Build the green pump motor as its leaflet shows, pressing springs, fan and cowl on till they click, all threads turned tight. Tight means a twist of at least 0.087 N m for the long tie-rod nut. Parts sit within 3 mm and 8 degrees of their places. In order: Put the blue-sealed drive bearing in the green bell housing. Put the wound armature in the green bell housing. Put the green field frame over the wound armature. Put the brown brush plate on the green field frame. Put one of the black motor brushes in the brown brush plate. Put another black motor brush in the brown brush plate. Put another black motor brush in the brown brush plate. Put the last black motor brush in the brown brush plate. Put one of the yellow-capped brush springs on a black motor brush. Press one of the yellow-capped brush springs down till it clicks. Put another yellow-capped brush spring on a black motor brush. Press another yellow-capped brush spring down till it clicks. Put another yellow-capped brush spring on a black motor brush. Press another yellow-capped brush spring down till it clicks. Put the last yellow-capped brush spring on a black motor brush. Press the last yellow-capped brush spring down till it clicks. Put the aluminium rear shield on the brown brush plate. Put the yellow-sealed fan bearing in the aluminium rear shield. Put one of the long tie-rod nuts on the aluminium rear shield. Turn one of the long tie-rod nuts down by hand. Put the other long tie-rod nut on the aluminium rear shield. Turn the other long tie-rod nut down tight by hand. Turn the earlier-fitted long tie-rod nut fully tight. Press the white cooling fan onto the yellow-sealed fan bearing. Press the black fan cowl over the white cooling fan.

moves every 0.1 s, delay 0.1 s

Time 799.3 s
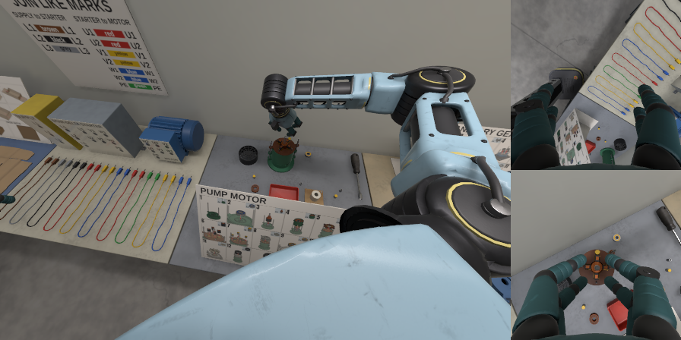C557 R527617371528588538582498443025t518480631i519520631m481520631r481479631e582553324 L376584271500600500457500590112t519566631i519434631m481434631r481566631e378542195 E474557

R455541465493458503500e490510504
R459549470493458502500
R463554474494459502500
R468558481494463502500
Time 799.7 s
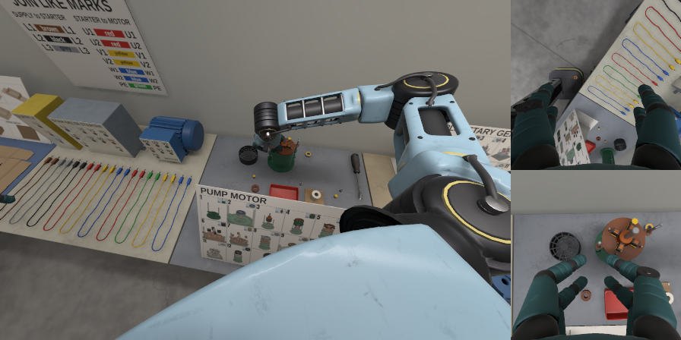C557 R510629359507591540599498487025t518480631i519520631m481520631r481479631e579556325 L376584271500600500457500590112t519566631i519434631m481434631r481566631e378542195 E474557

R472558487495467501500
R479551494496476501500
R485541498498484501500
R492525500499491501500
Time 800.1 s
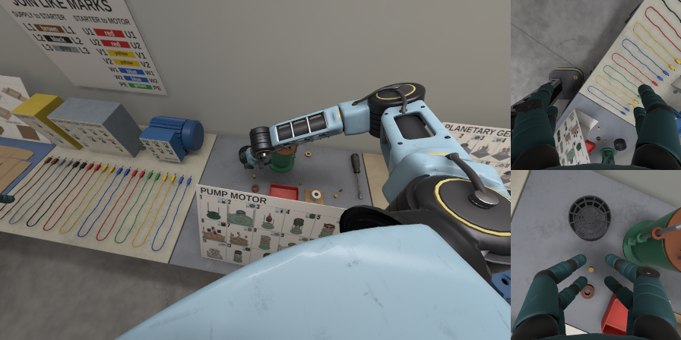C557 R500649354492594534596499526025t518480631i519521631m481520631r481479631e573563327 L376584271500600500457500590112t519566631i519434631m481434631r481566631e378542195 E474557

hold
hold
hold
hold
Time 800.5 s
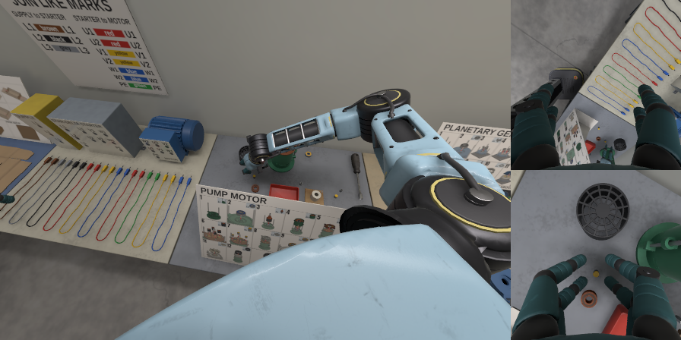C557 R497655354489594532594500534025t518480631i519521631m481520631r481479631e570566327 L376584271500600500457500590112t519566631i519434631m481434631r481566631e378542195 E474557

hold
R501496500
R502494500
R502497499
R501503498
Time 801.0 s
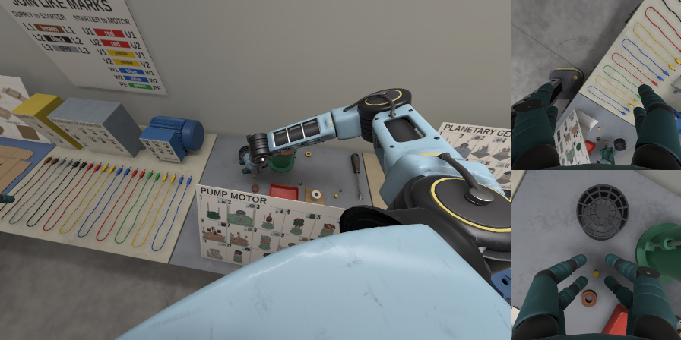C557 R497654354488594532594500534025t518480631i519521631m481520631r481479631e571566327 L376584271500600500457500590112t519566631i519434631m481434631r481566631e378542195 E474557

hold
R500503499
hold
hold
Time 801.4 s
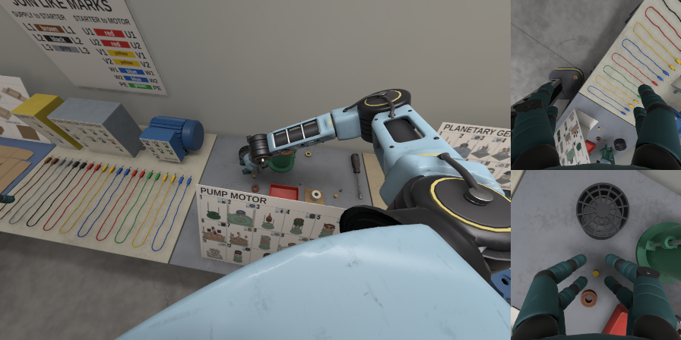C557 R497655354488594532594500534025t518480631i519521631m481520631r481479631e570566327 L376584271500600500457500590112t519566631i519434631m481434631r481566631e378542195 E474557

hold
R501512500
R501524500e490509500
R501531500
R501529500
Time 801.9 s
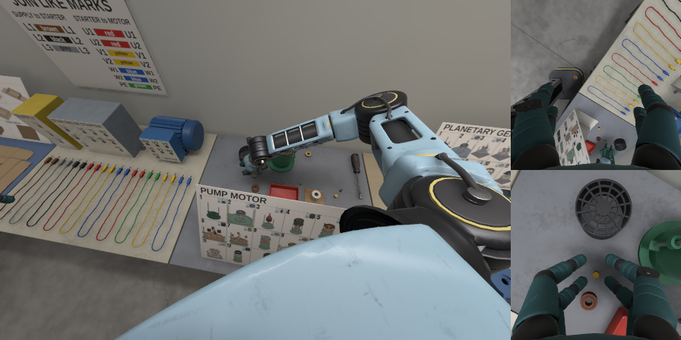C557 R497659354489594532594500534025t518480631i519521631m481520631r481479631e569568327 L376584271500600500457500590112t519566631i519434631m481434631r481566631e378542195 E474557

R501519499
hold
hold
hold
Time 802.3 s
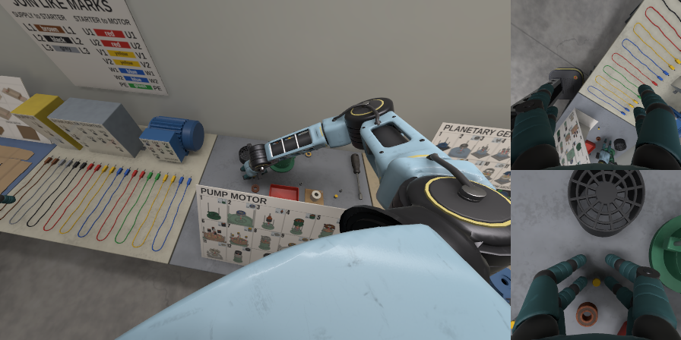C557 R497666354489594532594500534025t518480631i519521631m481520631r481479631e566571326 L376584271500600500457500590112t519566631i519434631m481434631r481566631e378542195 E474557

Rt500505500i500495500m500495500r500505500
hold
Rt500505500i500495500m500495500r500505500
Rt500505500i500495500m500495500r500505500
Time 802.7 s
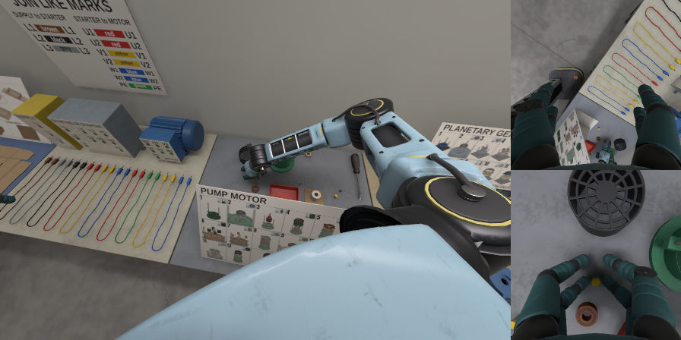C557 R497667354488594532594500534017t518484631i519517631m481517631r481483631e566571327 L376584271500600500457500590112t519566631i519434631m481434631r481566631e378542195 E474557

Rt500505500i500495500m500495500r500505500
Rt500505500i500495500m500495500r500505500
Rt500506500i500495500m500497500r500502500
Rt500505500i500495500m500500499r500499500
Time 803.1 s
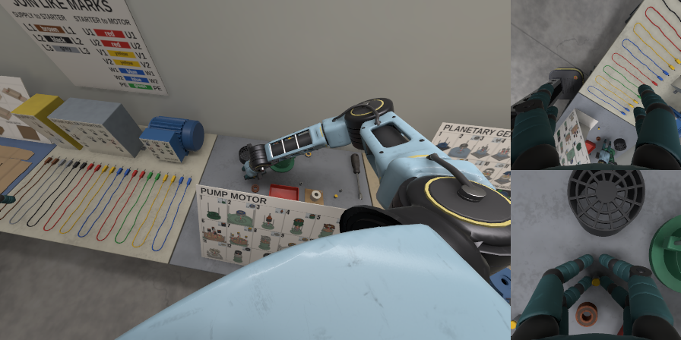C557 R497667354488594532594500534005t518490631i519511631m481513632r481487631e566571327 L376584271500600500457500590112t519566631i519434631m481434631r481566631e378542195 E474557

Rt500505500i500495500
Rt500501499i500499499m500497499r500503499
R501498500t500503498i500495497m500492498r500508497
R501488500t500507496i500489494m500487495r500514494
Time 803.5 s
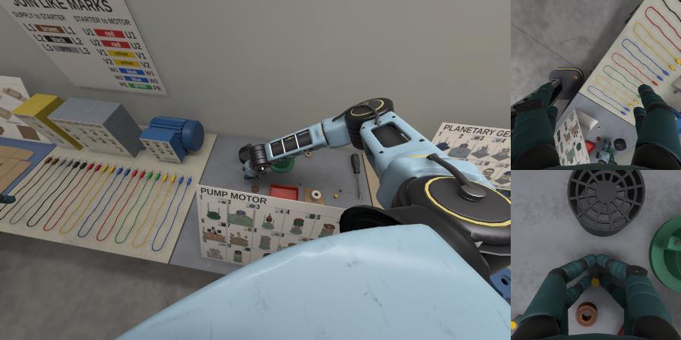C557 R497667354488594532594500534000t518494631i519508631m481513631r481486631e566571327 L376584271500600500457500590112t519566631i519434631m481434631r481566631e378542195 E474557

R502474500t500510495i500485492m500483492r500518492
R505458502500497500500t500503499i500494498m500492497r500508497
R507447505500492500500t500501499i500497499m500495498r500505498
R510442509500486500500i500498499
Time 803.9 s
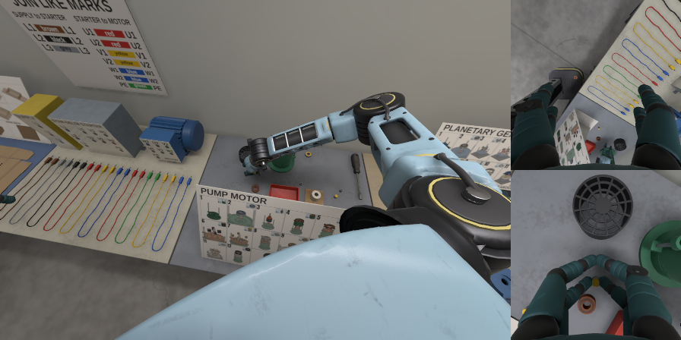C557 R498657355488594532593500536000t518495630i519507630m481511631r481488631e569568327 L376584271500600500457500590112t519566631i519434631m481434631r481566631e378542195 E474557

R511441513500482500500t500501499r500506498
R513445517500479500500e527470493
R515449519500478500500m500494498
R519454521500478500500
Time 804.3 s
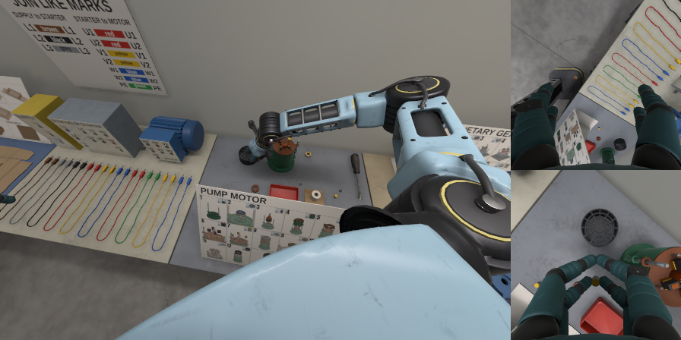C557 R502638359481594529584500554000t518494630i519507630m481512631r481487631e579558325 L376584271500600500457500590112t519566631i519434631m481434631r481566631e378542195 E474557

R523457522499478500500
R529462526499478500500
R534469530500479500500
R535483534500482500500
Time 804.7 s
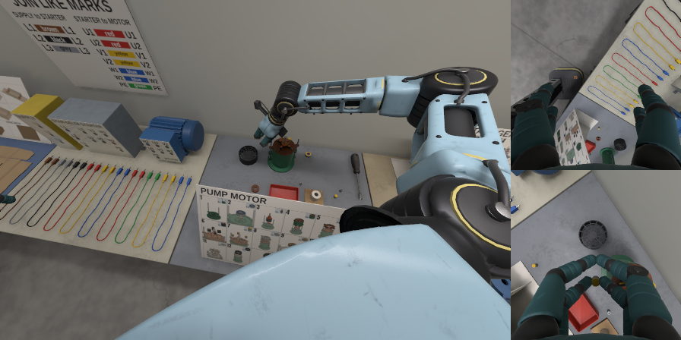C557 R510624367475594523567500574000t518494630i519507630m481512631r481487631e588551321 L376584271500600500457500590112t519566631i519434631m481434631r481566631e378542195 E474557

R532497534500485500500t500502500i500497499
R523510530
R515515523
R507512513
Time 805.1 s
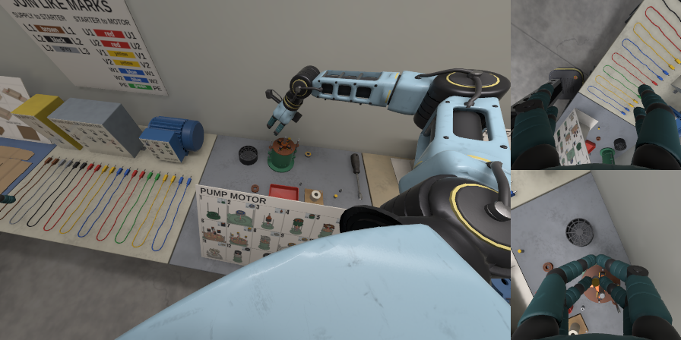C557 R519623379471594518555501584000t518494631i519507630m481512631r481487631e591551319 L375584271500600500457500590112t519566631i519434631m481434631r481566631e378542195 E474557

R503506505
R501501500501500500500
hold
hold
